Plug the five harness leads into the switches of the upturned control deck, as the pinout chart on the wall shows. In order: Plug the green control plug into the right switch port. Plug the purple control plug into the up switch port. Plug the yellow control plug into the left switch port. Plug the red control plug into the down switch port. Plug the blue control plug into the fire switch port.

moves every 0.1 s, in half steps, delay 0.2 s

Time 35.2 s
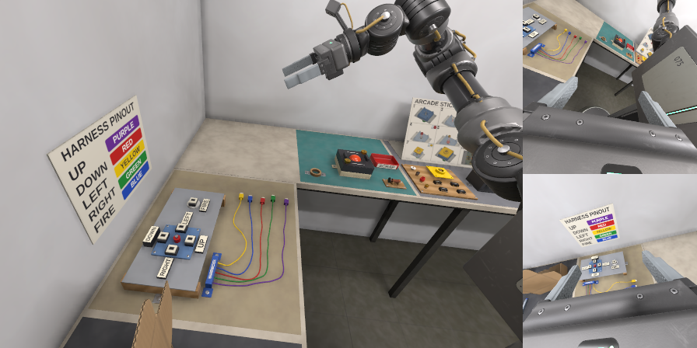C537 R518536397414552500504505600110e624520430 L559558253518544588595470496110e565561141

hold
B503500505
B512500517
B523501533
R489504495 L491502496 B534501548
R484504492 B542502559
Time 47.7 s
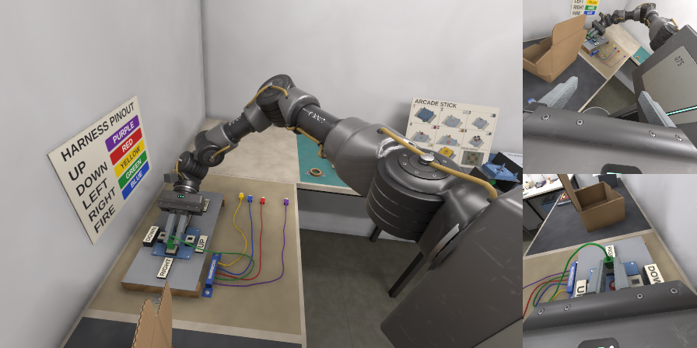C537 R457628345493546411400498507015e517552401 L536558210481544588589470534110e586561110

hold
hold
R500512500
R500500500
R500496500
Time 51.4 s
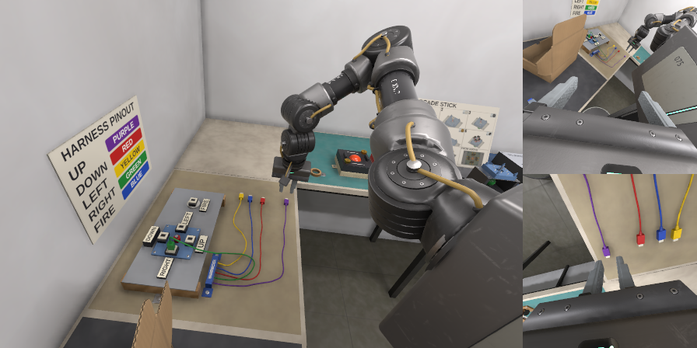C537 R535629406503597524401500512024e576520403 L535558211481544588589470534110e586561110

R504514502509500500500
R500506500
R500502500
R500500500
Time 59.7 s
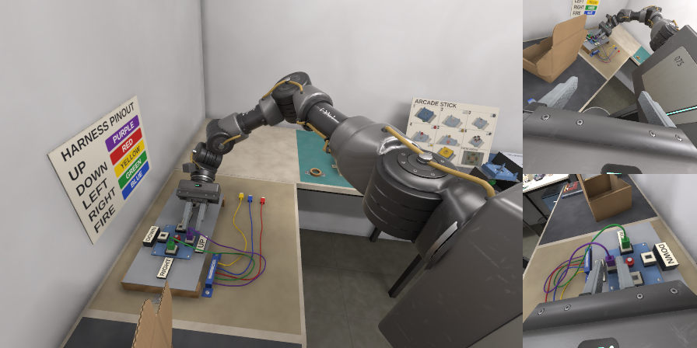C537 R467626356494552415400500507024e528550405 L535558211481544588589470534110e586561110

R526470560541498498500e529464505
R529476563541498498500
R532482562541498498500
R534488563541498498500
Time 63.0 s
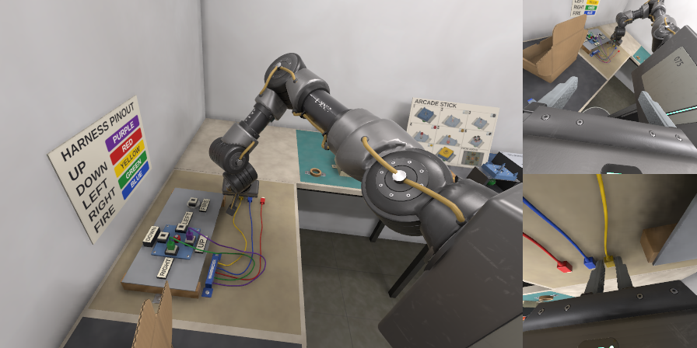C537 R497645412501584555400500502020e522539402 L535558211481544588589470534110e585561110

R500500500500500500480
hold
hold
hold
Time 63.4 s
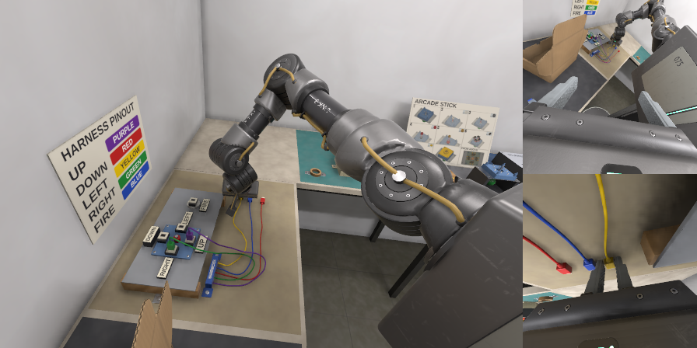C537 R496645412501584555400500502020e522540402 L535558211481544588589470534110e585561110

hold
hold
hold
R499484497490500502500
R497468496479502501500e553460515
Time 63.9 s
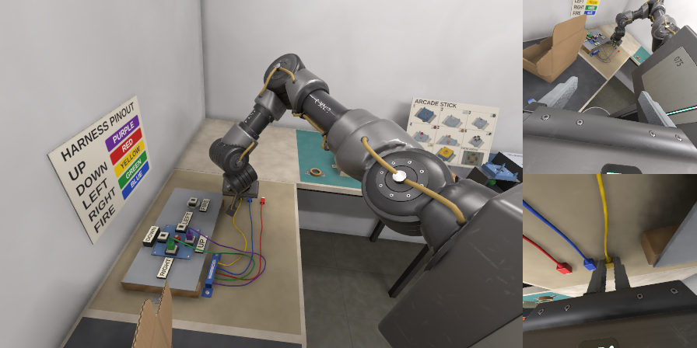C537 R496645412501584555400500502015e522540402 L535558211481544588589470534110e585561110

R492452489469502500500
R487444480462502501500
R477440471459500502500
R469444463459500502500
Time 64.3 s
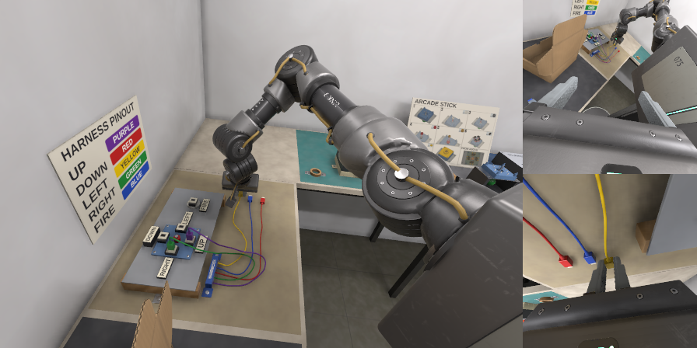C537 R496640411501590544400500503015e530534404 L535558211481544588589470534110e585561110

R464450456460502500500
R463454453462502501500
R458458448459502502500e507506504
R458462446459500502500e498516504
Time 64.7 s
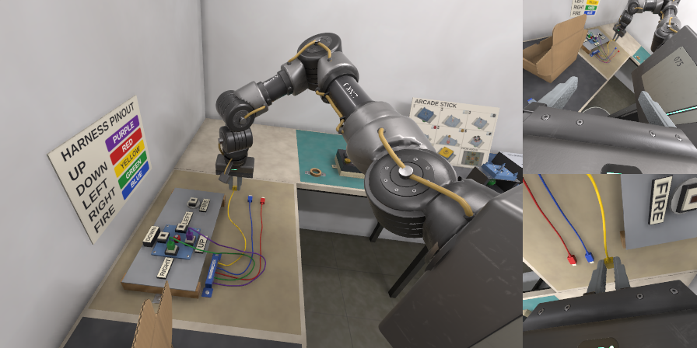C537 R490628404500599517400499503015e539527405 L535558211481544588589470534110e585561110

R458468446459500502500
R456472445462500501500
R455474442460502500500
R455478442460502500500
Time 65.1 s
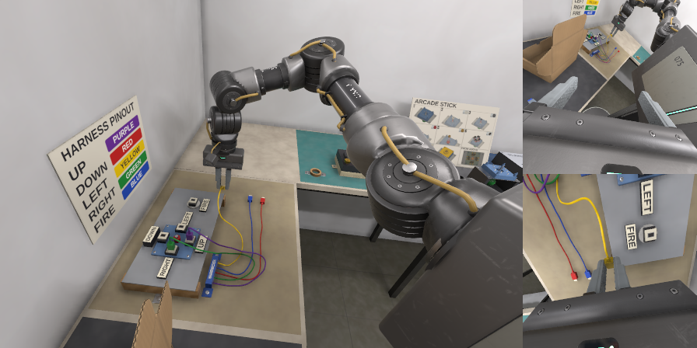C537 R481620394498599489400499504015e540529406 L535558211481544588589470534110e586561110

R453480441459502502500
R453484441461500503500
R453488441461500503500
R454494440459502502500
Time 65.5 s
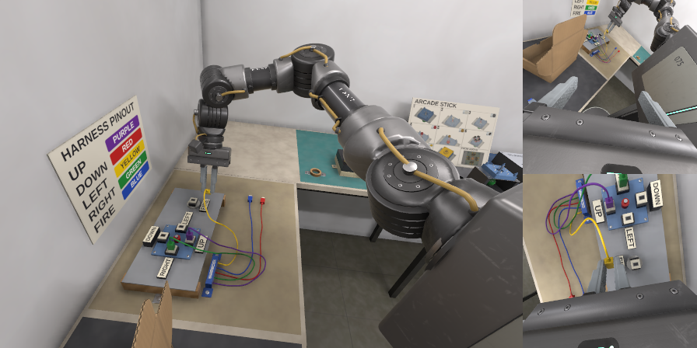C537 R472616382497592461400499505015e534533405 L535558211481544588589470534110e586561110

R457500443460502500500
R458508448460502500500
R467518459462502501500
R475524470463502502500
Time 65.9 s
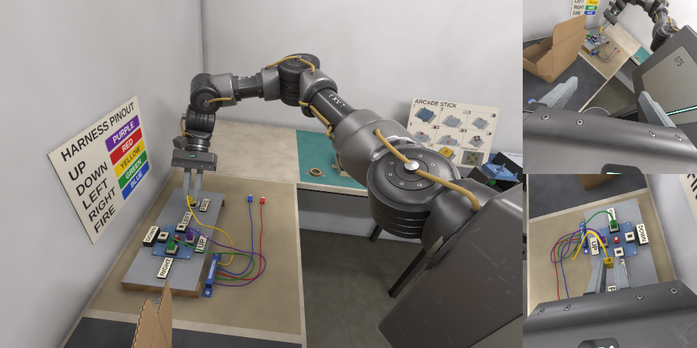C537 R462614370496578437400500506015e527539404 L535558211481544588589470534110e586561110

R486526482470502503500
R496524494479500503500
R500520500488500501500
R500514500
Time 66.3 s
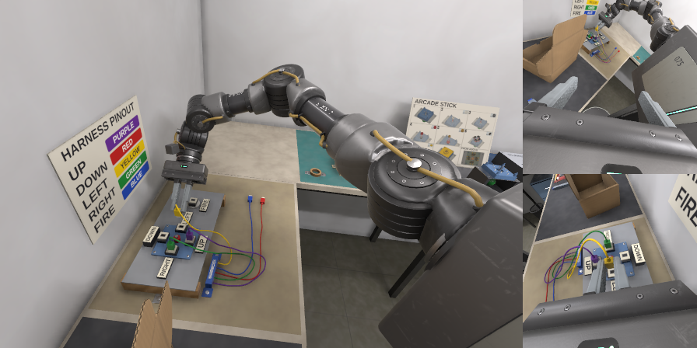C537 R457618363495559419400500507015e521545402 L535558211481544588589470534110e586561110

R500508500
R500504500
R502502501
hold
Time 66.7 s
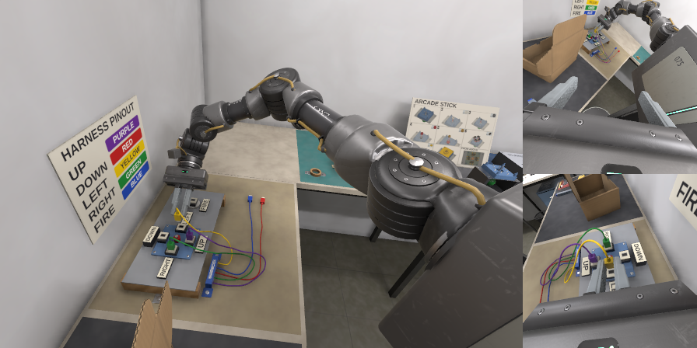C537 R457622363494555416400500507015e520547402 L535558211481544588589470534110e586561110

hold
hold
R504508500
R507516499
R507518499
